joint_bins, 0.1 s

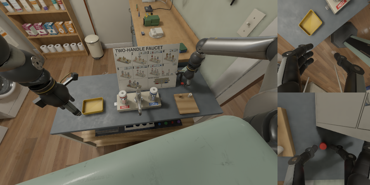R joints 96 63 -125 85 -58 4 117, 510 -488 26, 3 0 -100, 100 -7 3, 32, tips 0 -26 145, 23 103 129, 0 24 147, -23 102 129. L joints 131 43 -117 137 -70 21 -144, 383 186 260, 1 0 -100, -81 -59 -1, 58, tips 0 38 145, 23 -37 147, 0 -37 147, -23 -36 146. Torso joints 759. Base. Head -17 57. Camera 122 -22 672, 52 -16 -84, -29 -96 0

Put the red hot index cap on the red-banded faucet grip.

124 128 132 127 127 127 127 65 128 128 128 128 128 128 128 128 128 128 128 128 128 128 128 128 128 128 128 116 128 128 128 128 128 128 128 128 128 128 128 128 128 128 128 128 128 128
